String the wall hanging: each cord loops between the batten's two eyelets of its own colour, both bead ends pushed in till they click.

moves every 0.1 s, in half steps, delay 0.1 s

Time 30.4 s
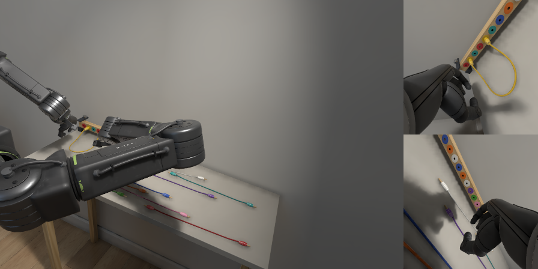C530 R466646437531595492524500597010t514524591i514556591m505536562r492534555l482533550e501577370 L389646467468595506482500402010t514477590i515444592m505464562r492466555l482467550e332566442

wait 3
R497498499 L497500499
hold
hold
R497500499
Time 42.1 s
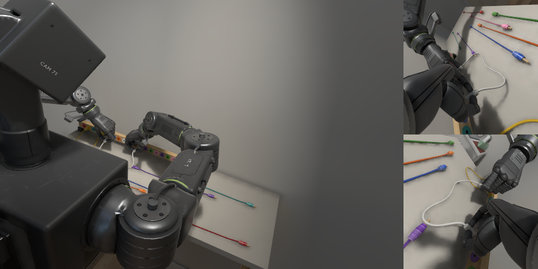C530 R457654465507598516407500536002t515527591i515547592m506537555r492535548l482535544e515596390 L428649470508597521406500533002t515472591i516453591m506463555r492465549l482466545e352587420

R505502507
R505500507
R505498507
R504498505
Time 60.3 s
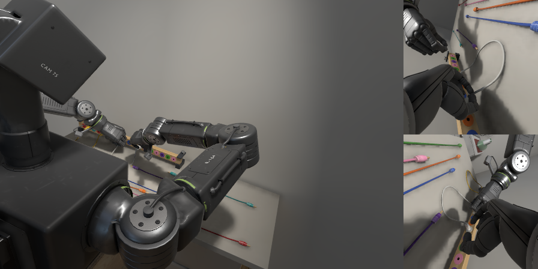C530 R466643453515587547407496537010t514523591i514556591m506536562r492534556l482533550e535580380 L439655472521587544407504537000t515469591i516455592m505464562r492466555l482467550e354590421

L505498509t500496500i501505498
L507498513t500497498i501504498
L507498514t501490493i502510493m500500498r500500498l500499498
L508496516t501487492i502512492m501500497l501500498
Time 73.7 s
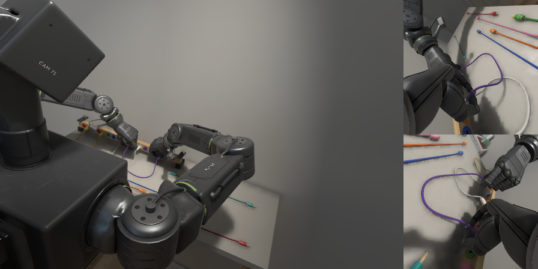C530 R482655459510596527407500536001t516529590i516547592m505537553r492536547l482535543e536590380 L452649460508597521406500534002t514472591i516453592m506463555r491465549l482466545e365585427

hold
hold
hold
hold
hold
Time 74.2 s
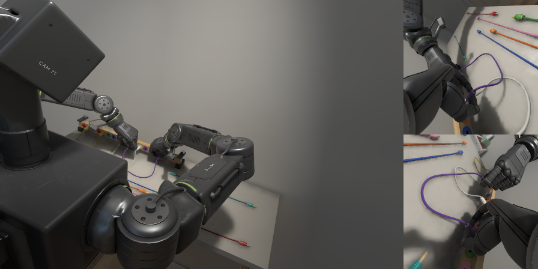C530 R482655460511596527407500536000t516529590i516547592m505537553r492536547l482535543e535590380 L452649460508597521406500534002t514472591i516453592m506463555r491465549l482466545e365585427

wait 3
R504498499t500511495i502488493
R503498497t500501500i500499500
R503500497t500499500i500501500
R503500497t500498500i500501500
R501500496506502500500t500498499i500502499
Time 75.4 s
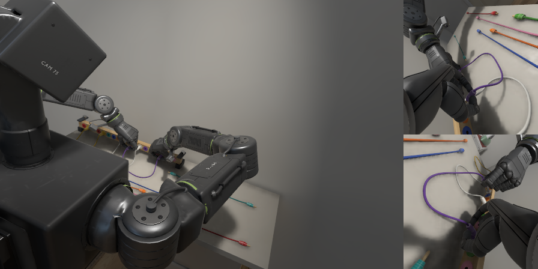C530 R482655459512593533407499537006t516525590i516550592m505537553r492536547l482535543e537587379 L452650460508597521406500534002t514472591i516453592m506463555r491465549l482466545e365585427

R491498474522500496500t498503500i499497500m500499510r500498508l501498507e513484489
R493498479516500498500t498505500i500495500e512500492
R496500489r500499505e505502496
Rt500504500i501495500l500500501e500502500 L501498497
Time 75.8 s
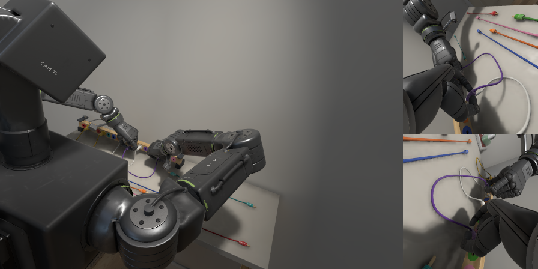C530 R481655456515588545407496537004t515526590i515550592m505536561r492534554l482533549e539583378 L452649460508597521406500534002t514472591i516453592m506463555r491465549l482466545e365585427

Ri500495500
Rt500503500i500495499
R499498498t500503500i501496499
R503498503t500504500i501495498
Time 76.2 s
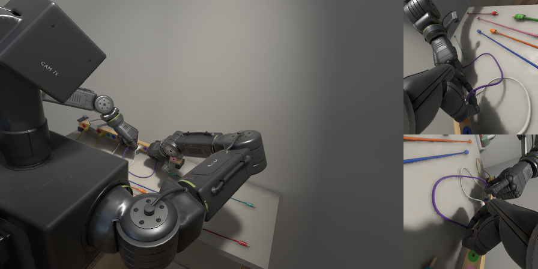C530 R481655456515587546407496537000t515530591i516544592m505536563r492534555l482532550e539583377 L452649460508597521406500534002t514472591i516453592m506463555r491465549l482466545e365585427

R505496509t500505500 Lt501496499
R506496511t500500499i500499499
R507498513t500507496i501493496m500500499r500500499l500500499
R509500514t501514492i502487491m500500497r500500497l500500498
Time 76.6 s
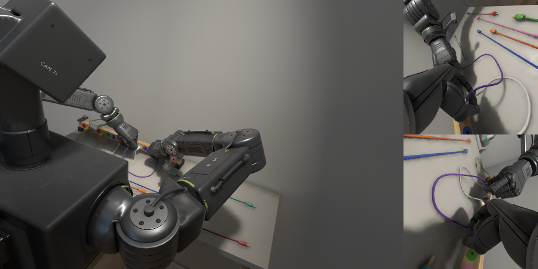C530 R481655457514587546407496537000t515531591i516543592m505536563r492534555l482532550e538582378 L452649460508597521406500534002t514472591i516453592m506463555r491465549l482466545e365585427

R510502516t502518489i503484488l501500498
R510502516500500500500m500500497l501500498
Ri503485489m500500497r500500498l501501498
Ri503485490r500500498
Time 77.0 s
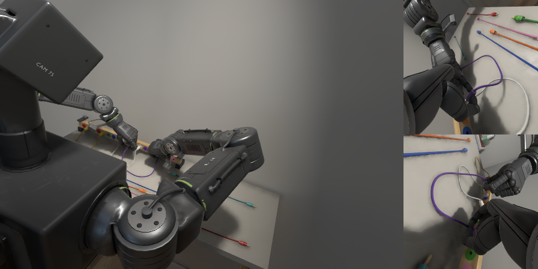C530 R481654457514587546407496537000t516531590i517543590m505536560r492534553l483532548e537582379 L452649460508597521406500534002t514472591i516453592m506463555r491465549l482466545e366585427

Rm500500497r500500498l500500498
Rt502517491r500500498l500500498
Rm500500497r500500498
R510502511r500500498l500501498
R510504511m500500498r500501498
R513506512m500501498
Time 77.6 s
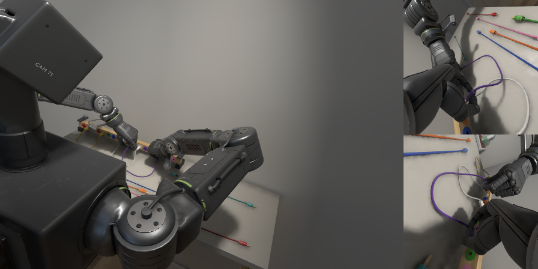C530 R481654458514587547407496536000t516531589i516542590m505536555r492534549l482533544e537582379 L452649460508597521406500534002t514472591i516453592m506463555r491465549l482466545e366585427

R514506516l500501499
Rm500501499r499501499
hold
hold
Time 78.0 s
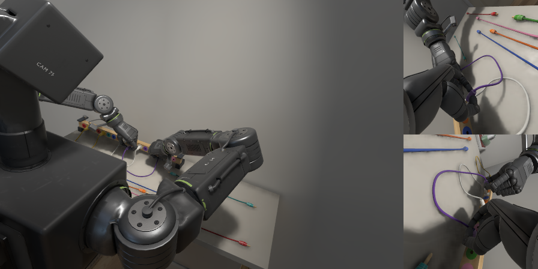C530 R482655458514588546407496536000t516531589i516542590m505537553r492535548l482535543e537582379 L452649460508597521406500534002t514472591i516453592m506463555r491465549l482466545e366585427

Rr500501499
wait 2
R506500504t501515492i502487492m500500501r500500501
R502498495t500507497i501497497m500499504r500499503l500500501
R500496489t499496500i499509501m500499507r500498507l501499504e512506492
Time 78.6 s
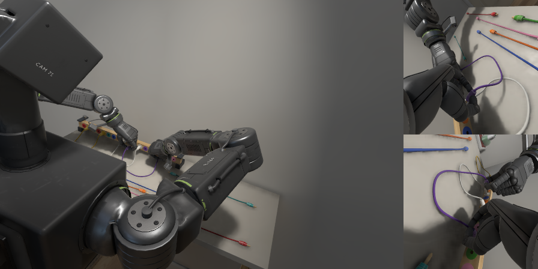C530 R482655458514587547407496536000t516531589i516542590m505538553r492536547l482535543e537582379 L452649460508597521406500534002t514472591i516453592m506463555r491465549l482466545e366585427

R501488485t499492501i498513501m500501506r500499504l501498506e517506488 L504500499
R505466473t499490502i497513502m500500505 L517502494504502505500
R515446459t499493501i498507501m500500504r500500502l500499503 L531506493507506508500
R527440444t499498500i499502500 L548514498510508511500e562490518
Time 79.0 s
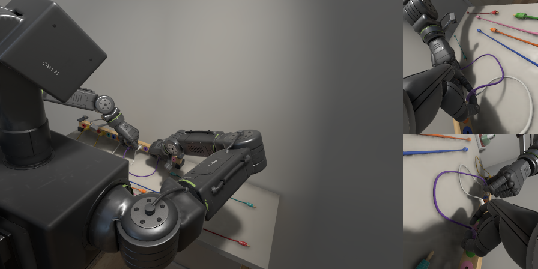C530 R482654457514587546407496537008t515525590i515554591m505537560r492534552l482533548e540582377 L453650461507597521406500534002t514472591i516453592m506463555r491465549l482466545e366585427

R537450436i500499500l500500501 L553522507510508511500
R536464439t500501500r500500502 L549522512510506509500
R530478447 L541518513507506508500t501496498
R517488464 L524512508t501495498i501505497r500499499l500500499
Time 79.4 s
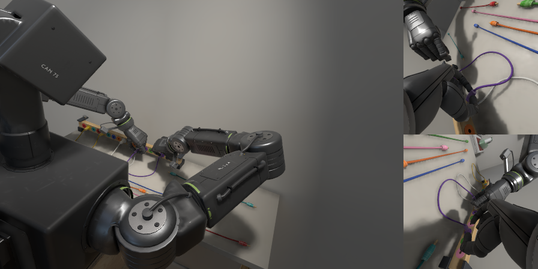C530 R488645448514587547407496537011t514523590i514556592m505537563r492534554l482533550e548577368 L461653462502597526408492538002t514472591i516453592m506463555r491465549l482466545e376584430

Lt501496499i500504498
hold
Ll501500500
Lr500500501
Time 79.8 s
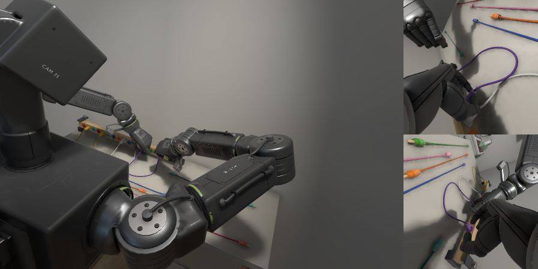C530 R490643443514587546407496537010t514523590i514556592m505537563r492534555l482533550e551576365 L464655463501596528409489539002t515472591i515453592m506463555r492464549l482466544e381585431

hold
L501498497
L502496499500502500500
L503496503
L502496506
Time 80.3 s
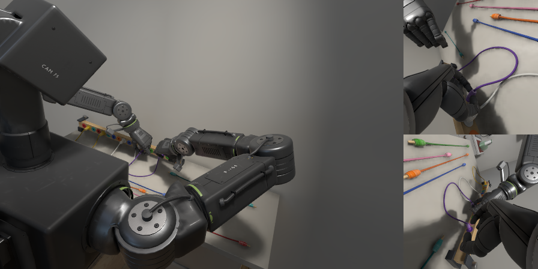C530 R490643443514588546407496537010t514523590i514556592m505537563r492534555l482533550e551576365 L464655463501596528409489539002t515472591i515453592m506463555r492464550l482466544e381585431

L502498506
L502498506
L502498506
hold
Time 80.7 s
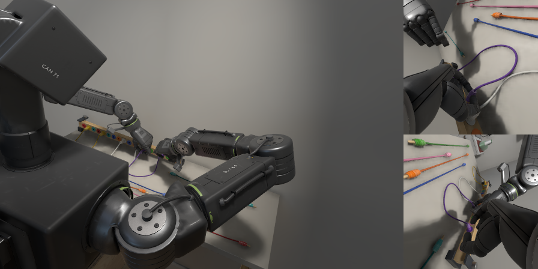C530 R490643443514588546407496537010t514523590i514556592m505537563r492534555l482533550e551576365 L465654464501596527409489540002t515472591i515453592m506463555r492464550l482466544e382585431

hold
hold
L501498502500498500500t500495497i501505497l500500501
L501498504t500492496i502508496
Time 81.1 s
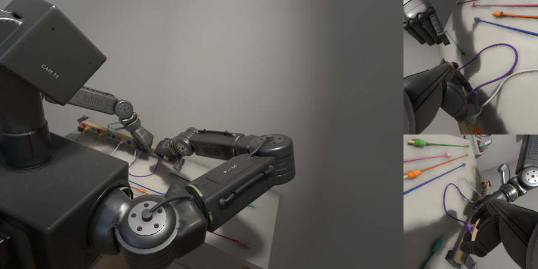C530 R490643443514588546407496537010t514523590i514556592m505537563r492534555l482533550e551576365 L465654465501596528409489540002t515472591i515453592m506463555r492464550l482466544e382585431

L502500506500496500500t500488494i502511493m500500499r500500499l500500499
L501500508500494500500t501486493i503513491m500499499r500500498
L501500508t501485492i502514490m500499498
L501500510t501483490i502516488l500499499
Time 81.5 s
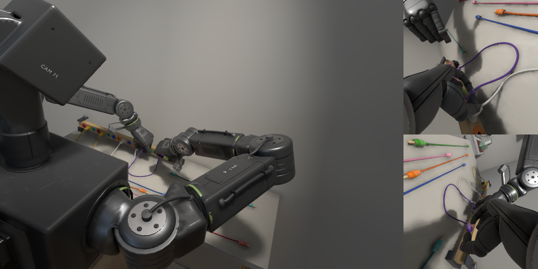C530 R490643443514587546407496537010t514523590i514556592m505537563r492534555l482533550e551576365 L465654466500596527408489538001t515471590i516453591m506463554r492464548l482466544e382585432

L501500510t502481489i504518486r500499499
L501500510
hold
hold
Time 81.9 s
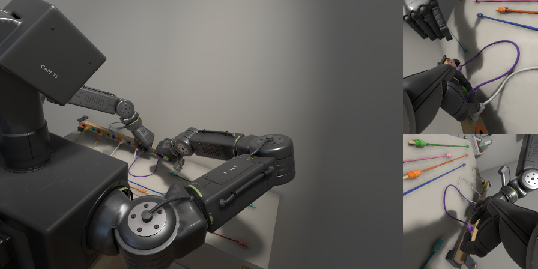C530 R490643443514587546407496537010t514523590i514556592m505537563r492534555l482533550e551576365 L465654467500596527408489537001t516471590i516453591m506462553r492464547l482465543e383586432

hold
hold
L499502504499498498500
Li504519485
hold
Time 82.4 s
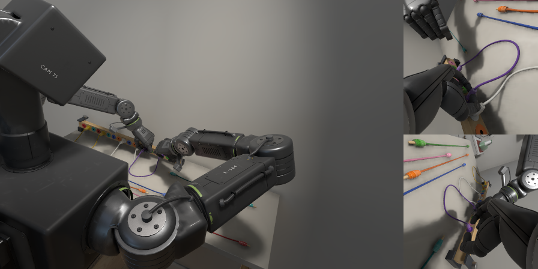C530 R490643443514587546407496537010t514523590i514556592m505537563r492534555l482533550e551576365 L466654467500596527408489537001t516471590i516453592m506462553r492463547l482465543e384586432

hold
hold
L496500501t500490495i502511493
L496500499t499500500i500501500
Lt500501500i500499500
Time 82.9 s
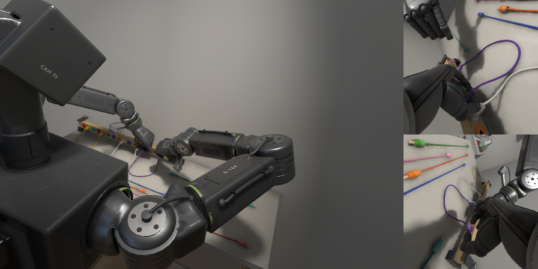C530 R490643443514587546407496537010t514523590i514556592m505537563r492534555l482533550e551576365 L466654467500596527407490536001t516471590i516453592m506462553r492463547l482465543e383586432

L497500497502500499500t500502500i500499500
L496500495506502494500t500503500i500498499
L495500491513502489500t500504500i500498499
L492500484519502481500t500504500i500498499e459500493
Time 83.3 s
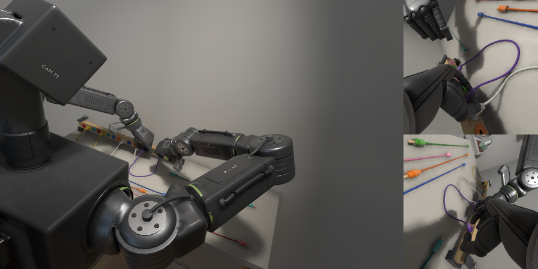C530 R490643443514588546407496537010t514523590i514556592m505537563r492534555l482533550e551576365 L465654467501596528407490537003t516472590i515450592m506462553r492463547l482465543e382586432

L489500476521502476500t501504501e454498491
L488500472522500471500t501504501i500499500
L488500472520500472500t499500501i500502500m500501509r500503508l501503507
R499498498 L493498481514500478500t499496501i500504501
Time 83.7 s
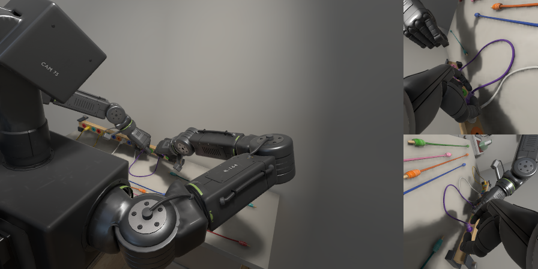C530 R490643443514588546407496537010t514523590i514556592m505537563r492534555l482533550e551576365 L464654464513591539407497536008t516476590i515448591m506462553r492463547l482465543e375585430

hold
Lt499496500i500505500l500500502
Lt499496500i500505500
Li501505500
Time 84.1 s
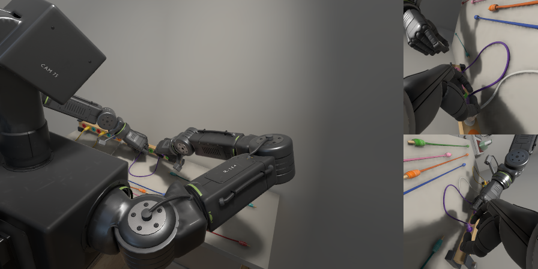C530 R490643443514588546407496537010t514523590i514556592m505537563r492534555l482533550e551576365 L464654463521587545407504536002t515472591i515452592m506463562r492466555l482468550e370585429

L502500499t500496500i501505499
L501500504t500496500i501505499
L503502509t500495499i500505498
L505500513t500495499
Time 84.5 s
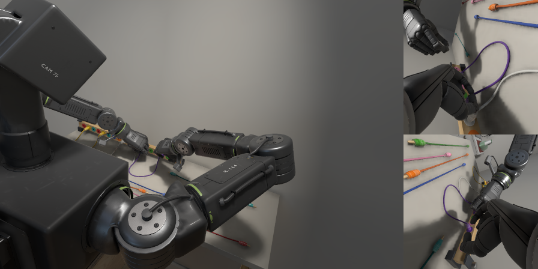C530 R490643443514588546407496537010t514523590i514556592m505537563r492534555l482533550e551576365 L464654463521587544407504537000t514469591i516457592m506463562r492466555l482467550e371586429

L507500514t501495497i501504497
L509498518t501489494i502510493m500500498r500500498l500499498
L510498522t502484490i503515489m500500497l500500498
Lt502482489i503516488r500500497l501500498
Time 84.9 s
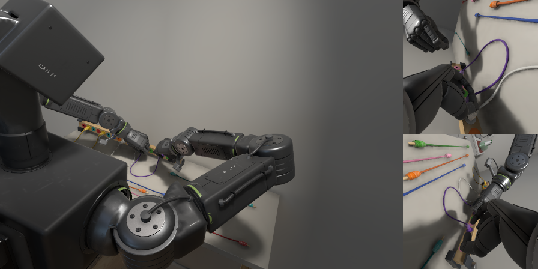C530 R490643443514587546407496537010t514523590i514556592m505537563r492534555l482533550e551576365 L464654464521587544407504537000t515469591i516458592m506463562r492466555l482467550e371587429

Lm500500497l501500498
Li503515488r500500498
Lm500500497r500500498l500500498
Lr500500498l500500498
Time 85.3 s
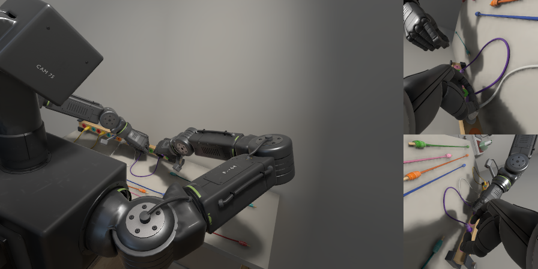C530 R490643443514587546407496537010t514523590i514556592m505537563r492534555l482533550e551576365 L465654464521587544407504536000t516468591i517458591m506463558r492467552l483467547e372588429

L505500515500502500500m500500497r500500498
Lr500500498l500500498
Lm500500498r500499498l500499498
Lm500499498
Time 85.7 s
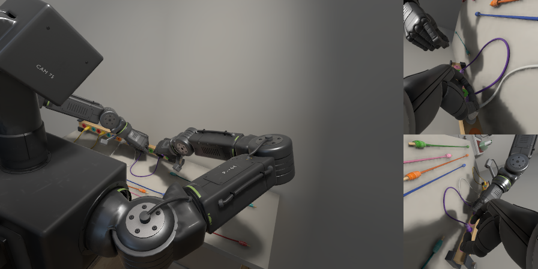C530 R490643443514587546407496537010t514523590i514556592m505537563r492534555l482533550e551576365 L465654464521587544407504536000t516468591i516458591m506463554r492466549l482467544e372588429

L503500509t501485490i502513490m500500499l500499500
L501500502t500494496i501503496m500500503r500500502l501501502
L498498494t499505500i499491500m500500505r500501505l500501505
L497494491t499509501i498487500m500502507l500501504
R514498493500508500500 L497484480t499510502i497486501m499501506e497478499
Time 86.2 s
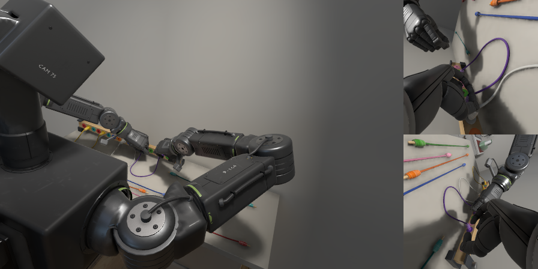C530 R490643443514588546407496537010t514523590i514556592m505537563r492534555l482533550e551576365 L465654464521587544407504536000t516468590i517456590m506463556r492466551l482467546e372587429

R538496482498522501500 L500472464t498509501i498492501r500500502l500500501e499462498
R570496469496538501500 L509460452502500499500t499504500i499498501m500499502l500500501e501450497
R598498459494552502500 L520460444t500500499i500501500l500500502e508460499
R614500451494562502500 L536466445504500501500t500498499r500500501e520476503
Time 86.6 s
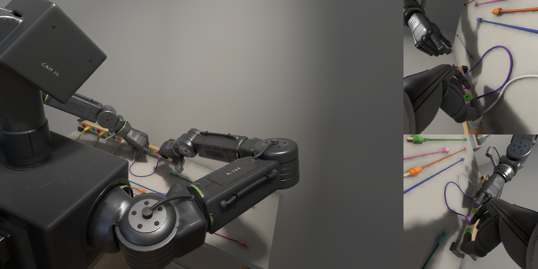C530 R496643442519588543411496546010t514523590i514556592m505537563r492534555l482533550e554577361 L465651460521587544407504537013t514479591i514443592m505464562r492467554l482467548e371581429

R622500448494568502500 L546476450504500501500e525490506
R623500446492570503500 L552484454506500500500t500495500i500505500e535498509
R622498444493570505500 L555490457506500498500e542508511
R622498442493570505500 L556490459506500498500i500505500e540520511
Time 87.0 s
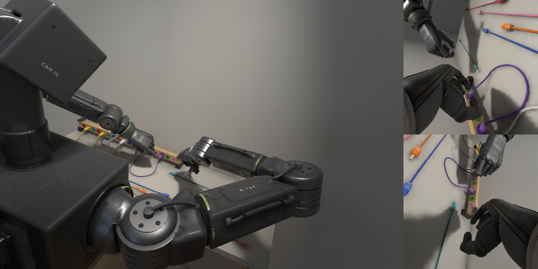C530 R516644433531590531434497575010t514523590i514556592m505537563r492534555l482533550e562582347 L471646452521586547407502537009t514476590i514445591m506463562r492467555l482467550e374578429

R622498442495570504500 L556492459506500498500i500505500e542524511
R623502446496570506500 L557494463506500498500t500498500
R622510450496570506500 L557500469508500499500i500503500
R623518458496570506500 L558504477t500497500
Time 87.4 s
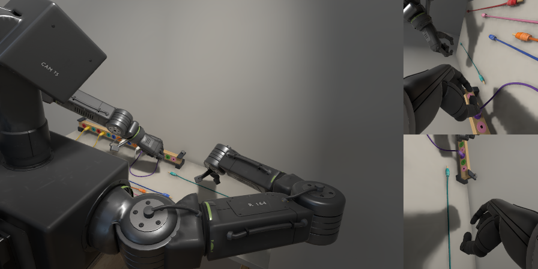C530 R537644423537592514470498595010t514523590i514556592m505537563r492534555l482533550e567583333 L481645446521584550407502537002t514472591i515451592m506463562r492467555l482467550e381581431

R624526467496570506500 L558510484508500497500t500496500
R618528475498566505500e503508484 L554516491506500498500t501497498i501504498r500499500
R608530481498558505500e501508497 L550516497506500498500t500499500i500501500
R588526486499550504500e499504504 L540514499t500499500i500499500
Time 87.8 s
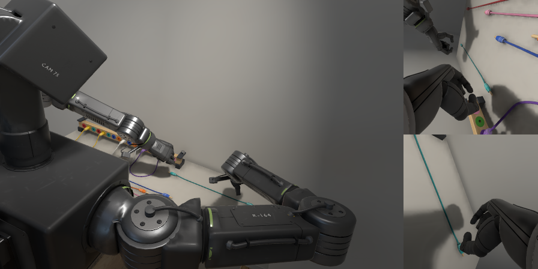C530 R558648417535594497510499600010t514523590i514556592m505537563r492534555l482533550e568586327 L491647443521582553407501537000t515469590i516453591m506463562r492467555l482467550e390586432

R570520488499540504500 L532510499504500499500t500500501
R546514492501528502500 L521508499
R524506496
L504500499502500499500
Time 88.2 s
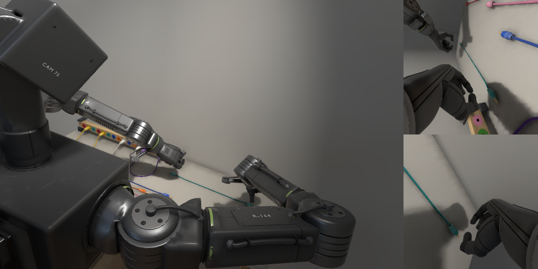C530 R571652414530595489535500594010t514523590i514556592m505537563r492534555l482533550e568587327 L498649443522581554407500537000t515468591i516453591m506463562r492466555l482467550e396588432

hold
R497498499
hold
hold
hold
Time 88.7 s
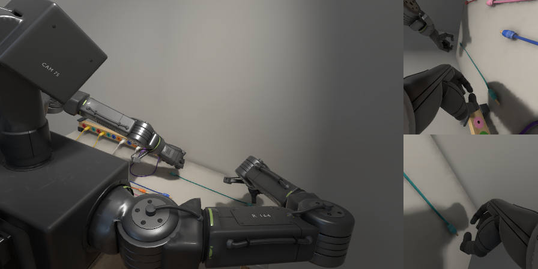C530 R573652414530595488537500593010t514523590i514556592m505537563r492534555l482533550e568587327 L499649443522581555407500537000t515468591i516452591m506463562r492466555l482467550e397589432

L496500499
R496498499 L494500500
hold
hold
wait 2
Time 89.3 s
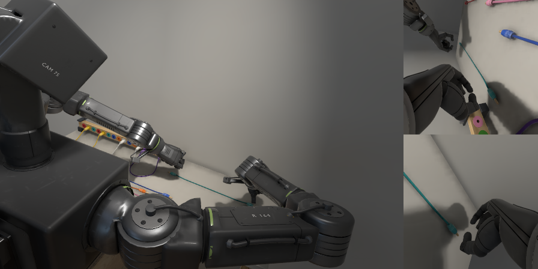C530 R572652414530595488537500593010t514523590i514556592m505537563r492534555l482533550e568587327 L498649443522581555407500537000t515468591i516452591m506463562r492466555l482467550e397589432

L501516510508500497500
L508534523515502495500
L509550526515502495500
L508554523513500493500
L505548513
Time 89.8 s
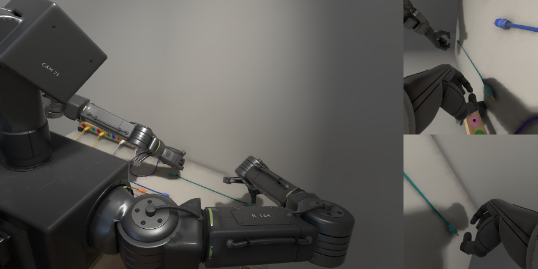C530 R572652414530595488537500593010t514523590i514556592m505537563r492534555l482533550e568587327 L499654446524577559407500537000t515468591i516452591m506463562r492466555l482467550e397594432

L500536506
L495522493498500501500
L492510484494500502500
L489502476491500503500
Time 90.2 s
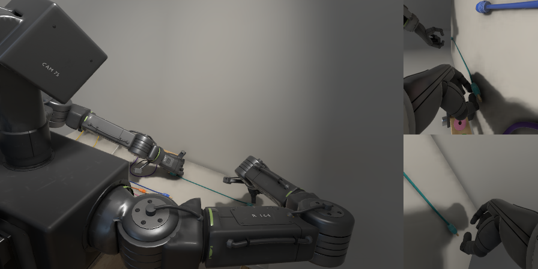C530 R572652414530595488537500593010t514523590i514556592m505537563r492534555l482533550e568587327 L500661448525575561407500537000t515468591i516452591m506463562r492466555l482467550e398601431

L486500473491500503500
L486498473489500504500
L487496475489500504500
L491480482489494504500
